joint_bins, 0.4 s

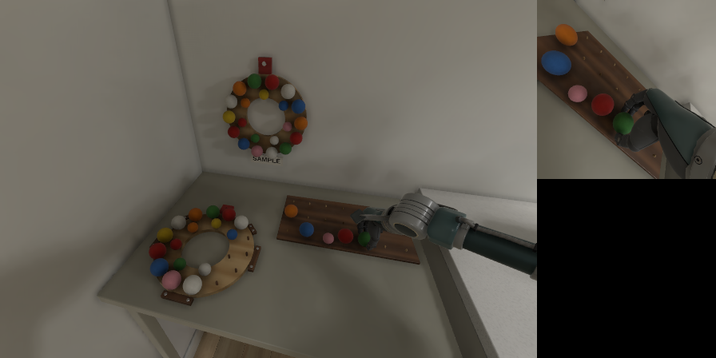R joints 75 77 -89 108 52 -53 55, 539 -351 35, 1 0 -100, 98 -18 1, 40, tips 15 19 125, 24 74 126, 6 74 125, -10 40 66, -21 39 60. Torso joints 672. Base. Head -7 36. Camera 140 -17 560, 81 -10 -58, -13 -99 0

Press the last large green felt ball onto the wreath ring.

131 130 131 131 132 123 125 57 129 139 125 127 123 126 128 124 126 128 128 126 128 128 125 128 128 128 128 128 128
